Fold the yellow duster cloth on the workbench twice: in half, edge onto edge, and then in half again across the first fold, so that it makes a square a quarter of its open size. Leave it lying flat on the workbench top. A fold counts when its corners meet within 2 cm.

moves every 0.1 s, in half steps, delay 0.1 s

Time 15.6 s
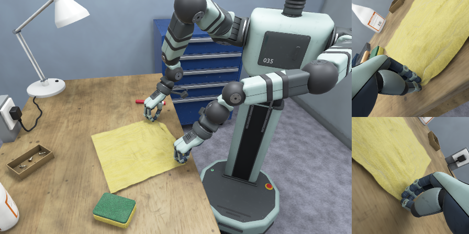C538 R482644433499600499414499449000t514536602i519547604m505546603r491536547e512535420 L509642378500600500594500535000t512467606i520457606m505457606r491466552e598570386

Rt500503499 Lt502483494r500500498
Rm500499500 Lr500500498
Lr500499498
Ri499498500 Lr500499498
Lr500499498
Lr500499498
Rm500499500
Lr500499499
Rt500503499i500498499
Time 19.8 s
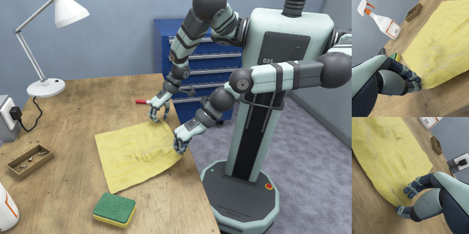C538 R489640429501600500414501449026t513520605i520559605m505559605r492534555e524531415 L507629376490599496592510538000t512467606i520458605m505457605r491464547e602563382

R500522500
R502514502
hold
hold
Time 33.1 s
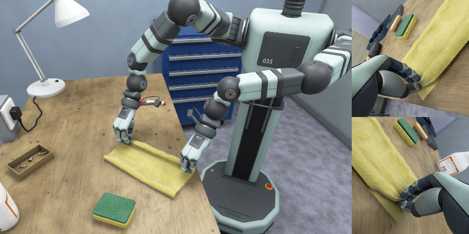C538 R461640396498600497457496410008t513529604i521548606m506550605r492534551e508536422 L513639366496600495561507579007t513470605i521450606m505450605r491466551e595571389

R504478502m500503500 L506476502
R506462498 L504462502
R519458481500490500500 L504466502500510500500
R534466464500478500500 L506478502500520500500
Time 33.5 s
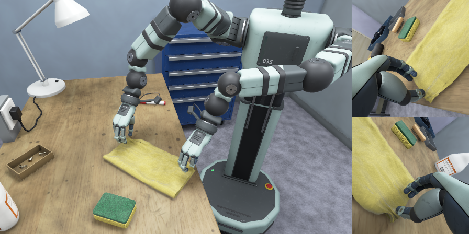C538 R462635396498600497457496410027t513520604i520559606m505559605r492534555e510533422 L513635367496600495561507579027t513480605i520442605m505441605r491467556e596569388

R545478449500470500500 L506488500500526500500
R550488439502464500500 L506496500500530500500
R550494437502462500500 L504500500500532500500
R550496441500464500500 L504498502502532500500
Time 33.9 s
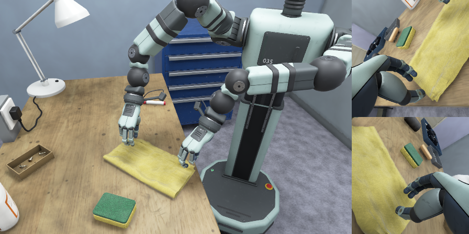C538 R470630385499600497477497403027t513519604i520559606m505559605r492534555e514531420 L513632367495600495574507567027t513481605i520441605m505441605r491467556e601566383

R549496443500464500500 L504498502502532500500
R549496443502462500500 L506498502500532500500
R547498445502464500500 L506498502500532500500
R545498449500464500500 L504498500500532500500
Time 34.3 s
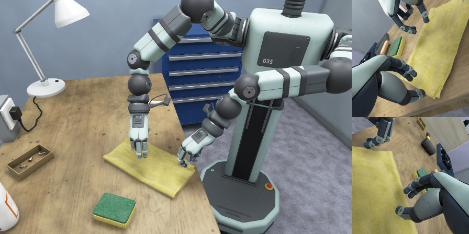C538 R480630372500600498505498400027t513519604i520559606m505559605r492534555e517534417 L514632367495600497588506547027t513481605i520441605m505441605r491467556e605565379

R543498452500464500500 L504498500500530498500
R539498454502464500500 L504498502500530498500
R539498456500464500500 L504500502500532500500
R537498456500464500500 L504500500502532500500
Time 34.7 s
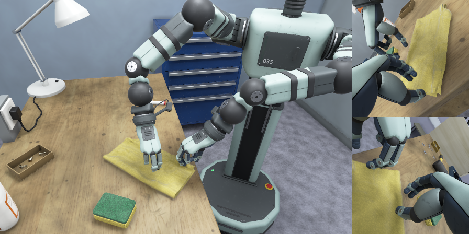C538 R489630361500600499532499405027t513519604i520559606m505559605r492534555e517539414 L514632367495600498597505525027t513481605i520441605m505441605r491467556e607564378

R537500458502464500500 L504500500502532500500
R534502462500464500500 L504500500500532500500
R534504464500464500500 L504502502500532498500
R534504466500464500500 L504502502500530498500
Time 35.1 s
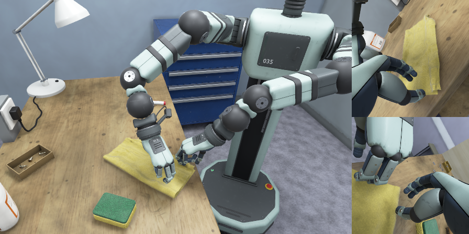C538 R496631351501600500557499418027t513519604i520559606m505559605r492534555e514548413 L514632366495600500600505501027t513481605i520441605m505441605r491467556e607564378

R530504474500468502500 L504502502500524500500
R523502479500474502500 L504502502500520500500
R519500483500480502500 L506500502500520500500
R506496494498488502500 L506500502500514500500
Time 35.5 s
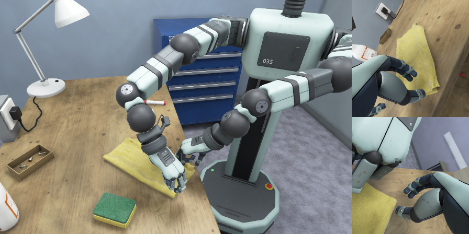C538 R502632344500600501575500434027t513520604i520559606m505559605r492534555e508566414 L514633366496600501598504481027t513481605i520441605m505441605r491467556e604564380

Re498520504
hold
hold
L504498502
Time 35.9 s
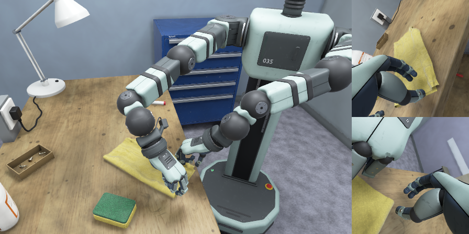C538 R502632343500600500578500438027t513520604i520559606m505559605r492534555e507572416 L514634366496600501597504475027t513481605i520441605m505441605r491467556e603565381

hold
hold
R510496509
R510496509500500500500 L506496504
hold
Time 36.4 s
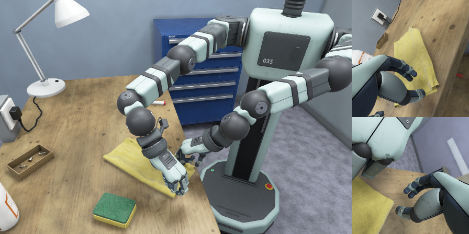C538 R502632343500600500579500438027t513520604i520559606m505559605r492534555e507572415 L514634366496600501597504475027t513481605i520441605m505441605r491467556e603565381

hold
hold
R505510516500496500500 L500508502
R505524524502494502500 L496516504500502500500
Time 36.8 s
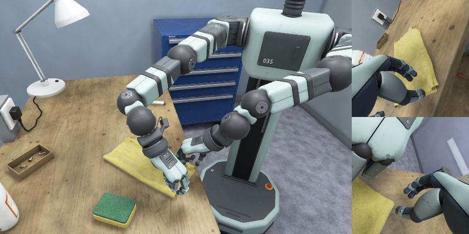C538 R503632343500600500579500438027t513520604i520559606m505559605r492534555e507572415 L514633367496600501597504475027t513481605i520441605m505441605r491467556e603564381

R503532524502494502500 L496520506
R503532520500494502500 L498524506500502500500
R505530514500496502500 L502526502
R508528508 L504524502
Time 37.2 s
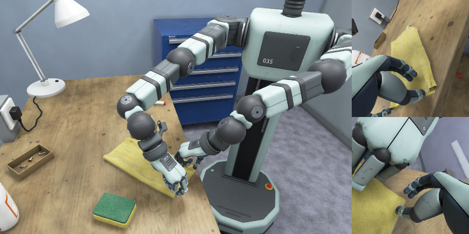C538 R502638347499600501581501442027t513520604i520559606m505559605r492534555e506575416 L513638367496600501597504474027t513481605i520441605m505441605r491467556e600568384

R508520504 L504520502
R506516506 L504516504e487524515
R504508506 L504510504
Lt500499500
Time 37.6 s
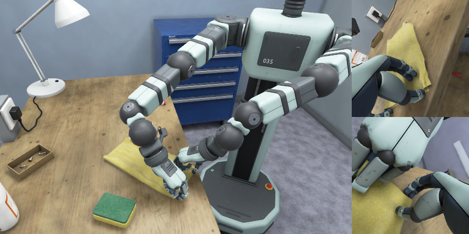C538 R503643347499600501582502443027t513519604i520559605m505559605r492534555e507578416 L512643367496600501596504474027t513481605i520441605m505441605r491467556e598572386

L506504502
Ri501500500
hold
Rt500502500i501498500m500499500 Lt500498500i500501500m500502500
